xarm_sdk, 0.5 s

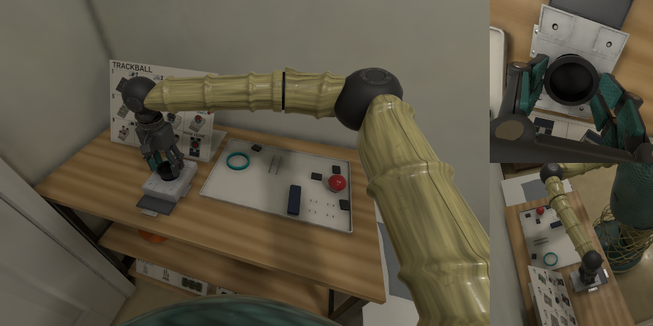R 527 393 879, 0 0 -100, 1 100 0, 66. Base. Camera 128 24 1369, 68 20 -70, 29 -96 0
arm.set_servo_cartesian([526.7, 392.5, 879.4, -179.9, 0.2, 179.5])
arm.set_gripper_position(499)
base.move(0.0, 0.0, 0.0)

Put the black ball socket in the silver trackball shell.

arm.set_servo_cartesian([527.4, 390.8, 854.0, -179.9, 0.3, 179.5])
arm.set_gripper_position(445)
base.move(0.2, 0.0, 0.0)
